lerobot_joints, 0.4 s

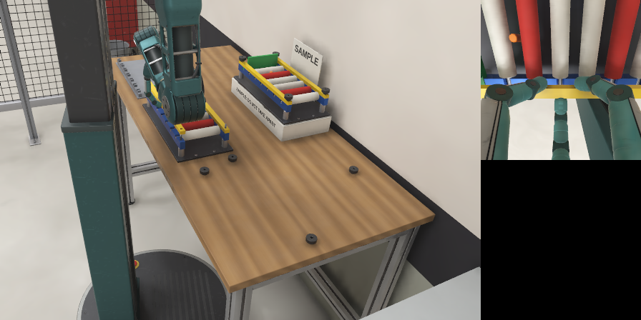R joints -107 -16 128 -24 -76 -151, 60 264 104, 8 3 -100, -26 -96 -5, 32, tips 0 -30 153, 26 15 153, -12 7 153. Torso joints 773. Base. Camera 16 -981 756, 20 80 -57, 98 -19 7
{"j1.pos": -106.6, "j2.pos": -15.7, "j3.pos": 127.6, "j4.pos": -24.5, "j5.pos": -76.3, "j6.pos": -151.5, "grip.pos": 22, "thumb_x.pos": 0.0, "thumb_y.pos": -29.7, "thumb_z.pos": 153.3, "index_x.pos": 25.8, "index_y.pos": 14.9, "index_z.pos": 153.4, "middle_x.pos": -11.6, "middle_y.pos": 6.7, "middle_z.pos": 153.0, "t1.pos": 772.8, "forward.pos": 0.0, "left.pos": 0.0, "turn_left.pos": 0.0}

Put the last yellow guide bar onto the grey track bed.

{"j1.pos": -106.6, "j2.pos": -15.9, "j3.pos": 126.7, "j4.pos": -24.6, "j5.pos": -75.3, "j6.pos": -151.0, "grip.pos": 12, "thumb_x.pos": 0.0, "thumb_y.pos": -26.9, "thumb_z.pos": 152.4, "index_x.pos": 22.1, "index_y.pos": 13.0, "index_z.pos": 152.2, "middle_x.pos": 1.0, "middle_y.pos": -0.1, "middle_z.pos": 146.3, "t1.pos": 772.9, "forward.pos": 0.0, "left.pos": 0.0, "turn_left.pos": 0.0}
